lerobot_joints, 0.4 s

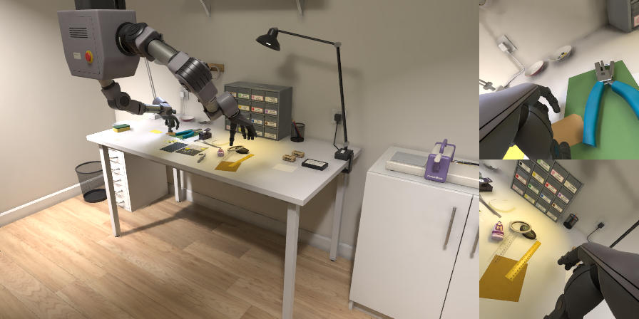R joints -47 71 119 11 -32 61, 350 -445 166, 0 0 -100, 100 0 0, 96, tips 15 -12 123, 26 105 124, 5 106 125, -16 106 122, -40 102 103. L joints 20 -4 57 -24 -43 39, 593 262 21, 3 -6 -100, -91 -42 0, 31, tips 16 -15 109, 24 -78 110, 5 -43 74, -11 -40 66, -27 -37 60. Torso joints 615. Base. Camera -863 -1367 675, 74 56 -37, 60 -80 -1
{"right_j1.pos": -46.8, "right_j2.pos": 70.6, "right_j3.pos": 119.3, "right_j4.pos": 11.0, "right_j5.pos": -31.8, "right_j6.pos": 61.0, "right_grip.pos": 100, "right_thumb_x.pos": 15.2, "right_thumb_y.pos": -12.1, "right_thumb_z.pos": 123.1, "right_index_x.pos": 25.9, "right_index_y.pos": 105.4, "right_index_z.pos": 124.4, "right_middle_x.pos": 5.0, "right_middle_y.pos": 106.3, "right_middle_z.pos": 125.3, "right_ring_x.pos": -16.1, "right_ring_y.pos": 106.2, "right_ring_z.pos": 121.7, "right_little_x.pos": -39.7, "right_little_y.pos": 102.1, "right_little_z.pos": 103.2, "left_j1.pos": 20.0, "left_j2.pos": -4.1, "left_j3.pos": 56.5, "left_j4.pos": -23.7, "left_j5.pos": -43.1, "left_j6.pos": 38.6, "left_grip.pos": 32, "left_thumb_x.pos": 15.6, "left_thumb_y.pos": -15.1, "left_thumb_z.pos": 109.3, "left_index_x.pos": 23.7, "left_index_y.pos": -78.2, "left_index_z.pos": 110.4, "left_middle_x.pos": 5.0, "left_middle_y.pos": -43.2, "left_middle_z.pos": 74.2, "left_ring_x.pos": -11.3, "left_ring_y.pos": -39.7, "left_ring_z.pos": 66.4, "left_little_x.pos": -27.0, "left_little_y.pos": -37.3, "left_little_z.pos": 59.7, "t1.pos": 614.7, "forward.pos": 0.0, "left.pos": 0.0, "turn_left.pos": 0.0}

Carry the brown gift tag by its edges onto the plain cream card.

{"right_j1.pos": -46.9, "right_j2.pos": 70.6, "right_j3.pos": 119.3, "right_j4.pos": 11.0, "right_j5.pos": -31.8, "right_j6.pos": 61.1, "right_grip.pos": 100, "right_thumb_x.pos": 15.0, "right_thumb_y.pos": -12.0, "right_thumb_z.pos": 123.1, "right_index_x.pos": 25.9, "right_index_y.pos": 105.4, "right_index_z.pos": 124.4, "right_middle_x.pos": 5.0, "right_middle_y.pos": 106.3, "right_middle_z.pos": 125.3, "right_ring_x.pos": -16.1, "right_ring_y.pos": 106.2, "right_ring_z.pos": 121.8, "right_little_x.pos": -39.7, "right_little_y.pos": 102.0, "right_little_z.pos": 103.2, "left_j1.pos": 20.0, "left_j2.pos": -4.1, "left_j3.pos": 55.9, "left_j4.pos": -23.9, "left_j5.pos": -42.5, "left_j6.pos": 39.0, "left_grip.pos": 32, "left_thumb_x.pos": 15.7, "left_thumb_y.pos": -15.6, "left_thumb_z.pos": 109.3, "left_index_x.pos": 24.0, "left_index_y.pos": -78.3, "left_index_z.pos": 110.1, "left_middle_x.pos": 5.0, "left_middle_y.pos": -43.2, "left_middle_z.pos": 73.8, "left_ring_x.pos": -11.4, "left_ring_y.pos": -39.6, "left_ring_z.pos": 66.4, "left_little_x.pos": -27.2, "left_little_y.pos": -37.4, "left_little_z.pos": 59.2, "t1.pos": 614.7, "forward.pos": 0.0, "left.pos": -0.1, "turn_left.pos": 0.0}
